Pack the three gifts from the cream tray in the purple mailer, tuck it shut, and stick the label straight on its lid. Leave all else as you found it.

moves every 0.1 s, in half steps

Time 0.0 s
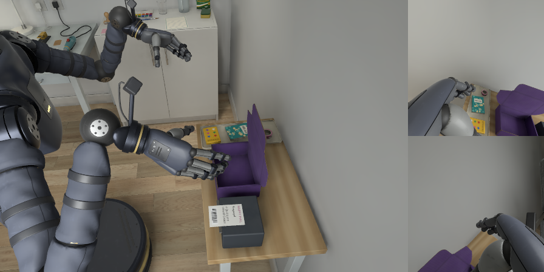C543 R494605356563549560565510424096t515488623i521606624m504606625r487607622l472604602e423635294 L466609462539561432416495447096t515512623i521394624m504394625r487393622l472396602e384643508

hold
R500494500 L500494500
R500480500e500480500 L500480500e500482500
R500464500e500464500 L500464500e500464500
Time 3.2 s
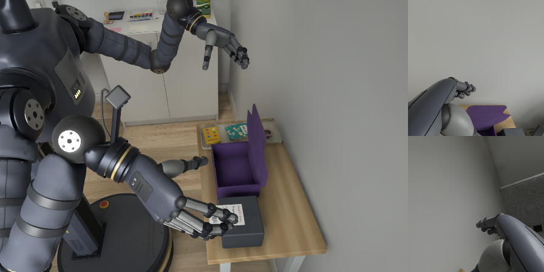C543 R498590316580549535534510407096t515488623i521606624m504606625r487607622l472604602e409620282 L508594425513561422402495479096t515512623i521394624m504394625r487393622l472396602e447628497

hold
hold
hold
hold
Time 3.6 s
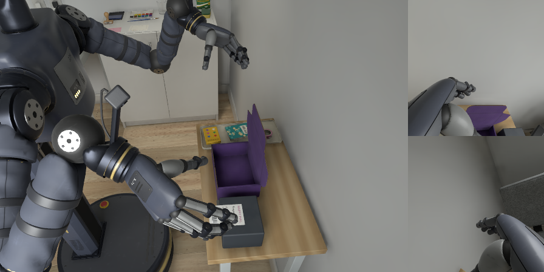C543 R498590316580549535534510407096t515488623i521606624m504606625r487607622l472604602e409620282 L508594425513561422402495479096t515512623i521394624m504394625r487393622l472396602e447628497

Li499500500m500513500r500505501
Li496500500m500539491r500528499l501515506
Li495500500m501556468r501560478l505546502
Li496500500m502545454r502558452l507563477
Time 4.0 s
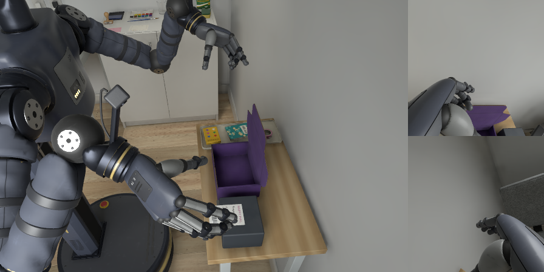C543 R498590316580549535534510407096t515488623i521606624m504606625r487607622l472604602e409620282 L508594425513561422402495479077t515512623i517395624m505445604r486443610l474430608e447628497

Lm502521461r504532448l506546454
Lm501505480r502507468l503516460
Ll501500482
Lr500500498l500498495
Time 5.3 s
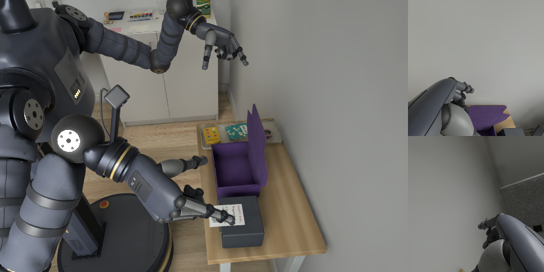C543 R498590316580549535534510407072t515488623i515605624m506544575r490540568l478538562e409620282 L508594425513561422402495479072t515512623i516395624m506456575r490460566l479461560e447628497

R507502502498496501500t500506502i500494502r500500498l501501497 L497504505502502499500t500495501i499507501
R520510505492488500500t500512501i500489501 L492514515509510495500
R538518510483478499500t500511501i500488501r500500499 L487524527516520491500t500495501
R557526517477466498500t500511500i500489500 L482536538525528487500t500496500
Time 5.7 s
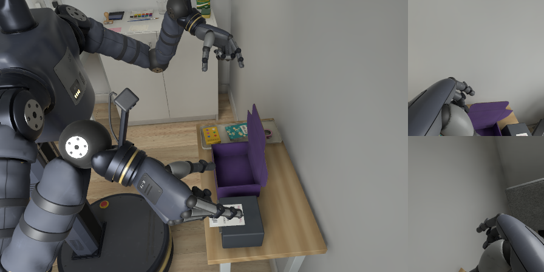C543 R502592317577551538542504409055t515498625i515594626m506544575r490540566l479539560e408621282 L506597428510566425401499486063t515507624i515402625m506456575r490460566l479461560e444628500

R567530523470460498500t500510500i500488500 L482542547529532484500
R568528527465456495500t500511500i500488500e500474485 L483542550530532481500t500499500
R564524530465456493500t500511500i500489500 L487540549530532481500
R561520531463456494500t500510500i500488500 L487540549531534479500
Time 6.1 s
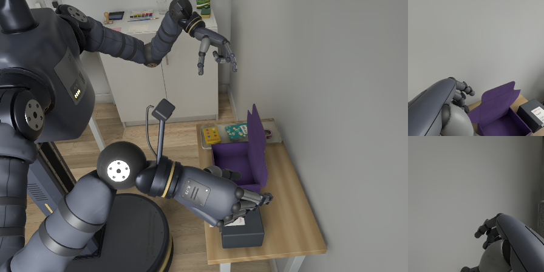C543 R515599323565559547568484428036t515511625i515580626m506544575r490540566l479539559e409616280 L503606439504580440401513511061t515505624i515402625m506456575r490460566l479461560e436628511

R555516534460456492500t500510500i500495500 L487542549530534479500
R548512538459456488500t500508500i500495500 L482550547528532480500
R540508541459458488500t500504499i500492499m500500499 L480560539526534482500
R532504541459460488500t500500499i500498500 L481566530527534484500
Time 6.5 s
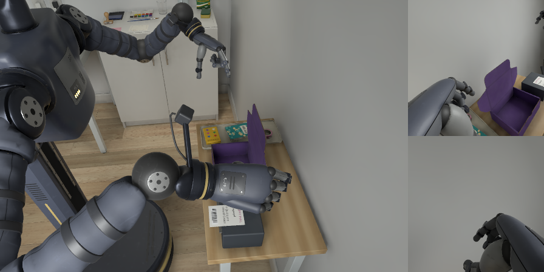C543 R525602331554570547584462461021t515521624i516571625m506544574r490540566l479539559e414605277 L499618449503590457410522538061t515505624i515402625m506456575r490460566l479461560e426628520

R525500539461462486500t500506499i500493499 L488570522529534484500
R517498539463462485500t500501500i500502500m500500501 L494572516529536484500
R511496539465464485500 L503572510529536484500
R504494538465466485500 L512570507528534482500
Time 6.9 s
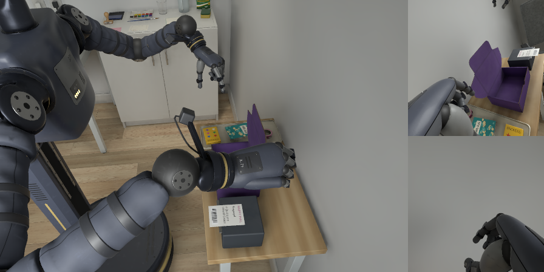C543 R529602339549577540585448497019t515523624i516570625m506544574r490540566l479539559e421601277 L498633453506597475426521564061t515505624i515402625m506456575r490460566l479461560e421628523

R499494540465466485500 L521568502530534479500
R492494538465466485500i499501500 L529566500530534479500
R487494537466466482500 L536562496528534480500
R483494536466466482500 L545560491527534478500
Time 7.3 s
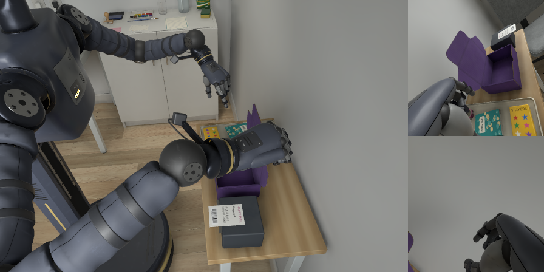C543 R528601346549581532575442531020t515522624i515571625m506544575r490540566l479539559e424599278 L504647454516598493447514584061t515505624i515402625m506456575r490460566l479461560e424629520

R479498535466466482500 L551556490527532476500
R474502532466464482500 L551550490525530478500
R471506531468464482500 L547542491521526480500
R469510529468464482500 L540530493517520485500
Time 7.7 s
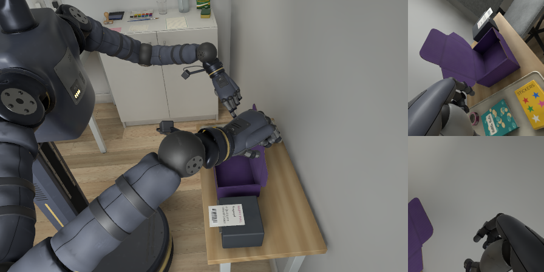C543 R523602353553581525556445562020t515522624i515571625m506544575r490540566l479539559e425598278 L515658452531595506469505595061t515505624i515402625m506456575r490460566l479461560e431630514

R470518525468466482500 L526520495509512489500
R470524521470466481500 L512508497
R470532519472466481500 L502502499
R473540516473466478500 L500498500500500500500
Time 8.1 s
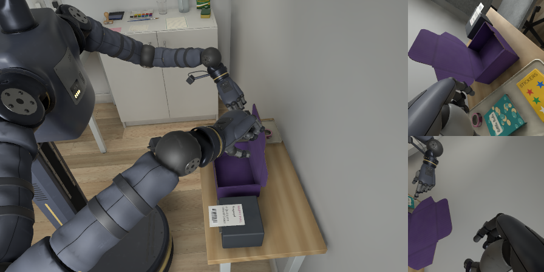C543 R517606358558579521530456585020t515522624i515571625m506544575r490540566l479539559e425597277 L519661452536593508474502597061t515505624i515402625m506456575r490460566l479461560e433630512

R478546512475468478500
R484552509477470477500
R486556508480470479500
R487558506481472478500
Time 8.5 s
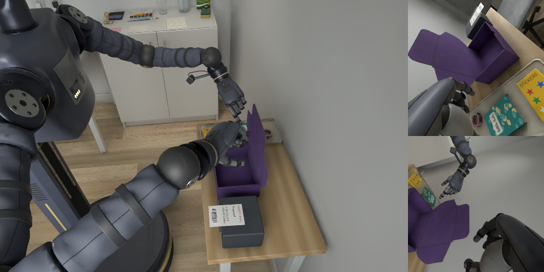C543 R513617360566572522503468595020t515522624i515571625m506544575r490540566l479539559e422600277 L519661452536593508474502597061t515505624i515402625m506456575r490460566l479461560e433630512

R491558505483474476500
R495560504483474476500
R497564503483474476500
R500566500485476475500
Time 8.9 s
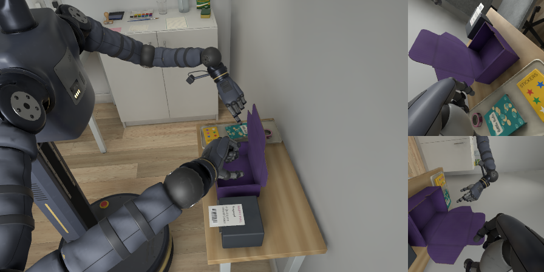C543 R512630361573563527481482596020t515522624i515571625m506544575r490540566l479539559e421606279 L519661452536593508474502597061t515505624i515402625m506456575r490460566l479461560e433630512

R501566502487476475500
R502562501487478477500
R502556501488480478500
R502544499489484484500e499524513
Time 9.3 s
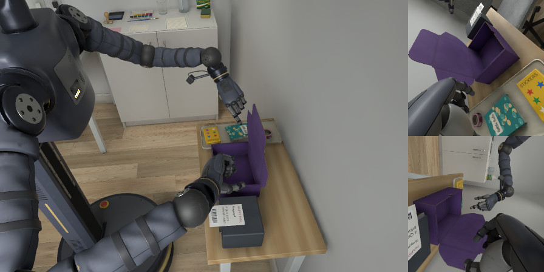C543 R513643362578553534463495593020t515522624i515571625m506544575r490540566l479539559e419616282 L519661452536593508474502597061t515505624i515402625m506456575r490460566l479461560e433630512

R502528499493490490500e502512508
R502512499
R500504500499498498500
hold
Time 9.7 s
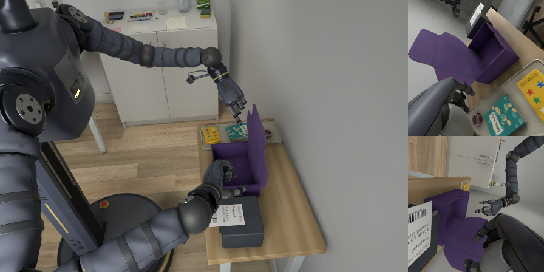C543 R513646362579550536458500591020t515522624i515571625m506544575r490540566l479539559e419617283 L519661452536593508474502597061t515505624i515402625m506456575r490460566l479461560e433630512

hold
L515534500
L527568501
L527582501
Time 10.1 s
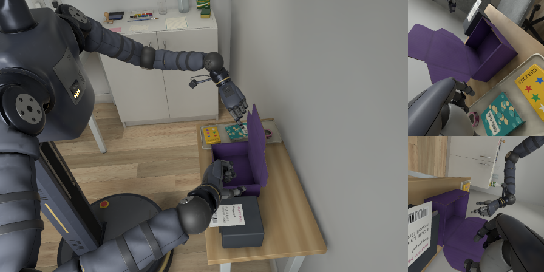C543 R513646362579550536458500591020t515522624i515571625m506544575r490540566l479539559e419618283 L522668452536593508474502597061t515505624i515402625m506456575r490460566l479461560e433632510

L523570500
L512552499
L504534499
L500520494
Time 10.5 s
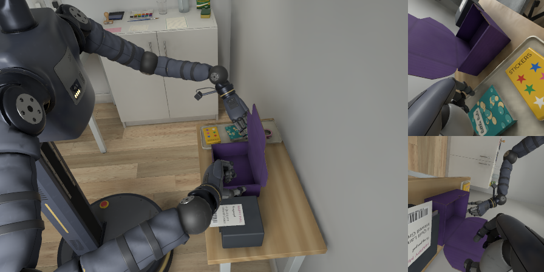C543 R513646362579550536458500591020t515522624i515571625m506544575r490540566l479539559e419617283 L525679452536593508474502597061t515505624i515402625m506456575r490460566l479461560e434635506

L502514491
L504512491
L502510493
L501506498500498500500
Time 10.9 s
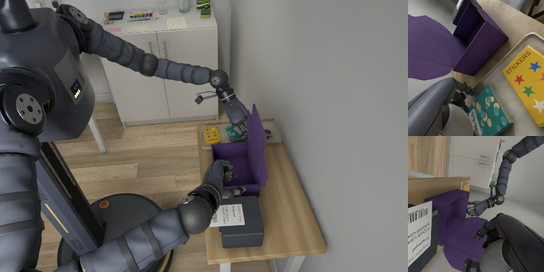C543 R513646362579550536458500591020t515522624i515571625m506544575r490540566l479539559e419617283 L526682450536593508474502597061t515505624i515402625m506456575r490460566l479461560e434636504

hold
hold
Lt500495500i500506500
Lt500494500i500507500
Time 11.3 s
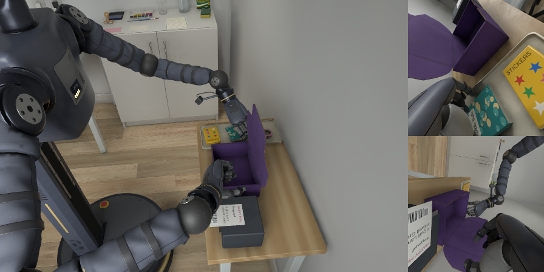C543 R513646362579550536458500591020t515522624i515571625m506544575r490540566l479539559e419617283 L526682450536593508473501596058t514504624i515406625m506456575r490460566l479461560e434636504

Lt500494500i500507500
Lt501493500i500507500
Lt501493500i500507500
Lt501493500i500507500
Lt501495501i500504501
Lt502490501i501509500m500500498r500499498l500500498
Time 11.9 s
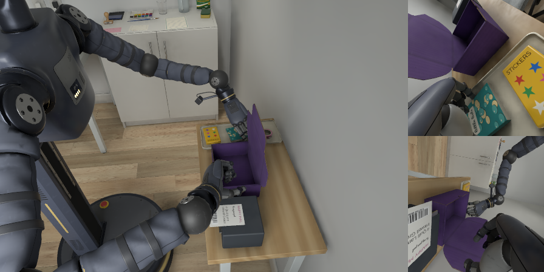C543 R513646362579550536458500591020t515522624i515571625m506544575r490540566l479539559e419618283 L526682450536593509473501596049t514499624i515413625m506456575r490460566l479461560e434636504

Lt502484501i501515500m500500497r500500497l500500497
Lt502482500i502516499m500500497r500500497l501500497
Li501515499m500500497r500500497l501500497
Lm500500497r500500497
Lm500500497r500500497l500500498
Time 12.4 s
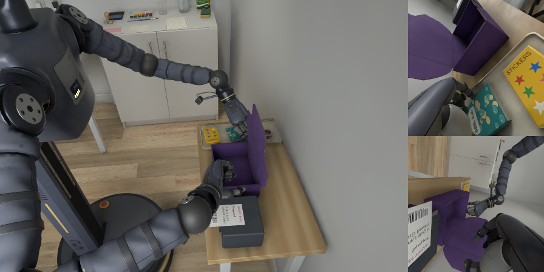C543 R513646362579550536458500591020t515522624i515571625m506544575r490540566l479539559e419618283 L526682450536593508473501596048t514498624i515415625m506456570r491460561l479461555e434636504

Lm500500497r500500497l500500498
hold
L500498500m500500497r500499497l500499498
L498484499500502500500
L494466500500504500500m500500497r499499498l500499498
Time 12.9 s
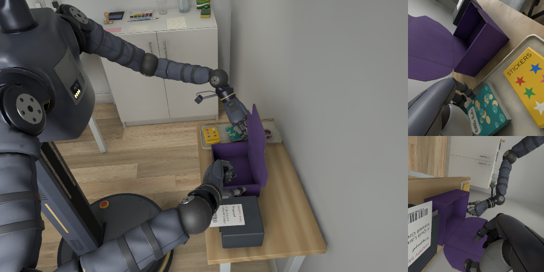C543 R513646362579550536458500591020t515522624i515571625m506544575r490540566l479539559e419618283 L525680450536593508474501597048t515498624i515414625m506456565r491459557l479460553e434636504

L484452500499508498500
L471448500500514500500
L457448495498520501500m500499498r500498499l500499499
L449446489498520501500
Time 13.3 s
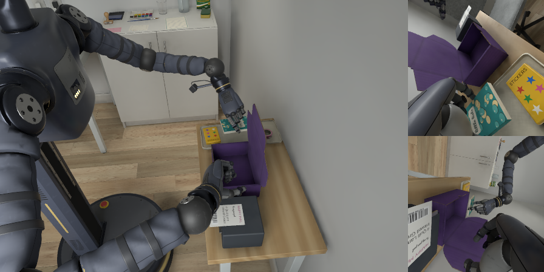C543 R513646362579550536458500591020t515522624i515571625m506544575r490540566l479539559e419617283 L518669449537593504485502599048t515498624i515414625m506456563r490458556l478459551e433633509

L445444480500516500500
L447444475500510500500
L466464482
hold
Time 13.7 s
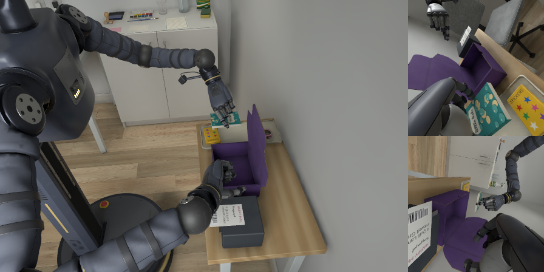C543 R513646362579550536458500591020t515522624i515571625m506544575r490540566l479539559e419618283 L509660445537593502492502600048t515498624i515414625m506455562r490457556l478459551e430631514

hold
L502500499
L502498491
L504498455t500483500
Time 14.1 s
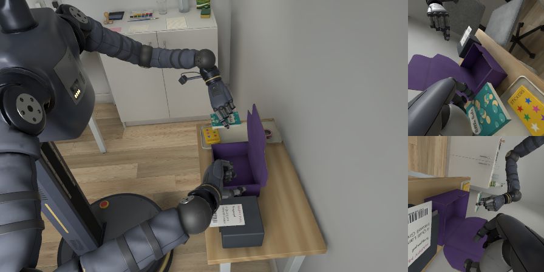C543 R513646362579550536458500591020t515522624i515571625m506544575r490540566l479539559e419618283 L510660444537593501491502600048t515498624i515414625m506455562r490457556l478459551e431631513

L508498417
L510498395
L512498393
L510498393
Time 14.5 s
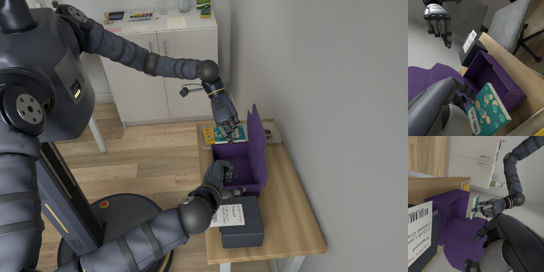C543 R513646362579550536458500591020t515522624i515571625m506544575r490540566l479539559e419617283 L512660422537593501491502600048t514498624i515414625m506455562r490457556l478459551e439633501

L509498398
L508506402
L510514408
L510532425
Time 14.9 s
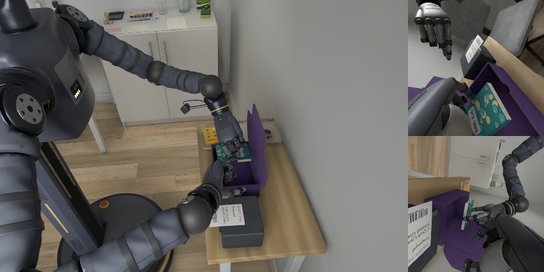C543 R513646362579550536458500591020t515522624i515571625m506544575r490540566l479539559e419617283 L514662401537593501491502600048t514498624i515414625m506455562r490457556l478459551e446634485

L510548447
L506562471
L503566489
L502560499
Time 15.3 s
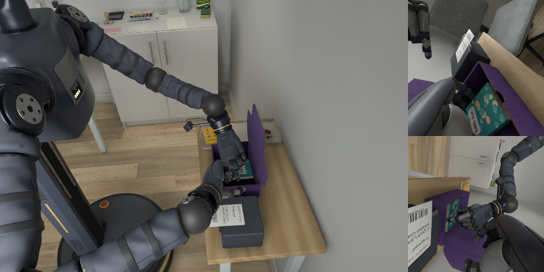C543 R513646362579550536458500591020t515522624i515571625m506544575r490540566l479539559e419617283 L516675396537593502491502600048t514498624i515414625m506455562r490457556l478459551e446637477

L502548499
L500536500
L500524500
L501512502
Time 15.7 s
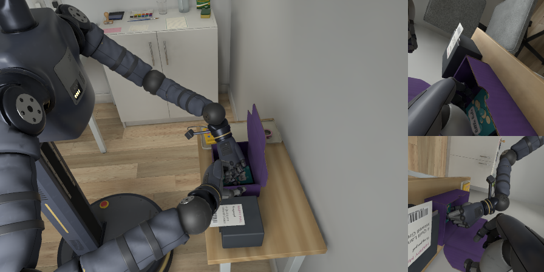C543 R513646362579550536458500591020t515522624i515571625m506544575r490540566l479539559e419617283 L516682396537593501491502600048t514498624i515414625m506455562r490457556l478459551e444639476

L498504501
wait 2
L501500502t500487501i501512500
Lt500496500i500504500
Lt500501500i500499500
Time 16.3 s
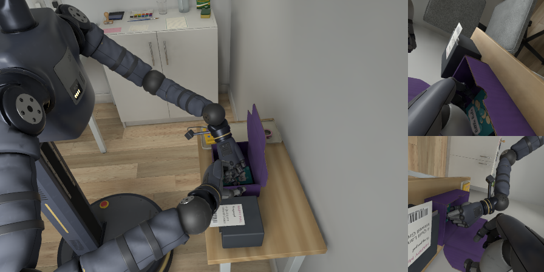C543 R513646362579550536458500591020t515522624i515571625m506544575r490540566l479539559e419618283 L516683396537593501491502600049t514498624i515413625m506455562r490457556l478459551e444639476

Lt500502500i500498500
L500500500t500503500i500497500
Lt500504500i500496500
Lt501510500i500487500m500501505r500500503l500500503
Lt501508500i500489500m500502507r500501504l500501503
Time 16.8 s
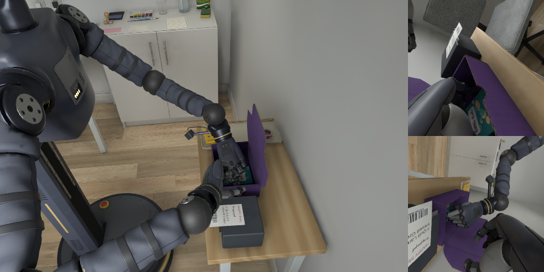C543 R513646362579550536458500591020t515522624i515571625m506544575r490540566l479539559e419618283 L516683396537593501491502600064t514507624i515401626m506456565r490458558l478459552e444639476

Lt501503500i500493499m500502508r500502507l501502506
Lm500500506r500501504l500501504
L498494501m500499505r500499503l500500503
L496470501r500500502l500500502
